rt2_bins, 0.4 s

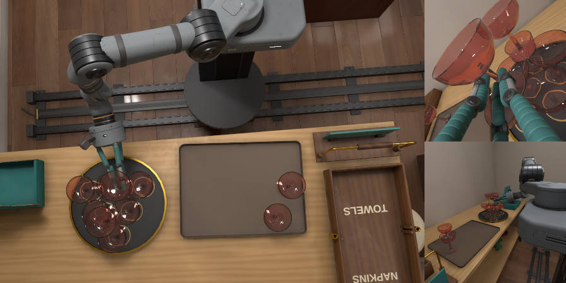R 529 -395 1037, 94 14 -32, 15 -99 1, 17. Base. Camera 617 -128 2253, -17 2 -99, 8 100 1

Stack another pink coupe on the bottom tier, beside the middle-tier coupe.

0 132 127 124 128 128 128 255 128 128 128
